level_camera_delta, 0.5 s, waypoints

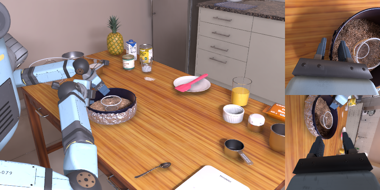R -220 517 1015, 19 47 86, 12 -88 45, 52. L -205 639 1289, 52 82 24, 42 0 -91, 35. Camera 1461, -1 46 89, 100 2 0

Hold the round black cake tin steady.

R500500500 L502503503500500500465
